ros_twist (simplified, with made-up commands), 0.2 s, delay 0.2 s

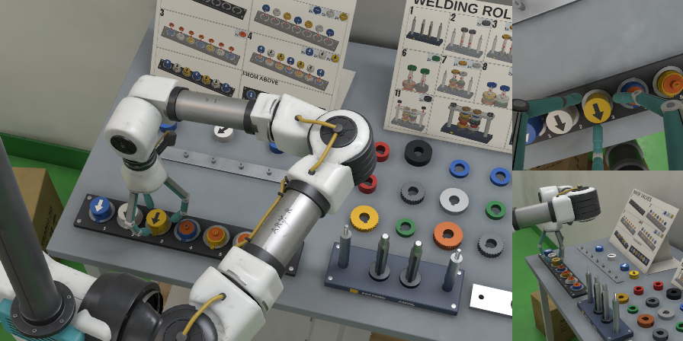R 358 59 41, 0 0 -100, -63 -78 0, 52, tips 0 -32 199, 28 16 199, -28 17 200. Base. Camera -313 -524 1468, 49 26 -83, 41 -91 -4

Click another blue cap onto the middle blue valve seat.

twist: {linear: {x: 0.191, y: 0.080, z: 0.013}, angular: {x: 0.00, y: 0.00, z: -0.45}}
gripper: {position: 0.041}
thumb: {thumb_x: 0.000, thumb_y: 0.012, thumb_z: -0.003}
index: {index_x: -0.018, index_y: -0.010, index_z: -0.002}
middle: {middle_x: 0.019, middle_y: -0.015, middle_z: -0.005}
cmd_vel: {linear: {x: 0.000, y: 0.000}, angular: {z: 0.00}}
